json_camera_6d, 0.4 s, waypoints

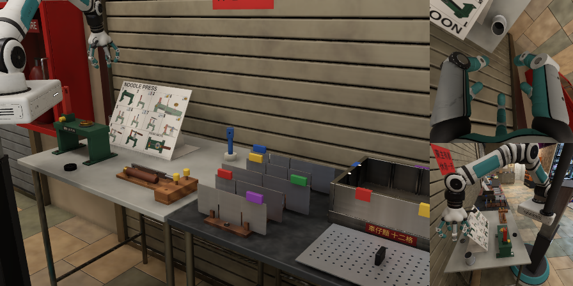R -517 -383 2031, 7 82 56, -57 -43 70, 80, tips 0 -48 146, 46 -15 147, 28 39 146, -28 39 147, -45 -15 146. Base. Camera 615, -2 -95 -31
{"arm": {"position": [-0.517, -0.383, 2.031], "rotation": [-0.815, 0.375, -0.442, -0.575, -0.427, 0.698], "gripper": 0.080, "thumb": [0.000, -0.048, 0.146], "index": [0.046, -0.015, 0.147], "middle": [0.028, 0.039, 0.146], "ring": [-0.028, 0.039, 0.147], "little": [-0.045, -0.015, 0.146]}, "base": [0.000, 0.000, 0.000]}

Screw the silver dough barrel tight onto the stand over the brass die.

{"arm": {"position": [-0.498, -0.248, 2.068], "rotation": [-0.928, 0.178, -0.327, -0.370, -0.347, 0.862], "gripper": 0.080, "thumb": [0.000, -0.048, 0.146], "index": [0.046, -0.015, 0.147], "middle": [0.029, 0.039, 0.146], "ring": [-0.028, 0.039, 0.147], "little": [-0.045, -0.015, 0.146]}, "base": [0.000, 0.000, 0.000]}
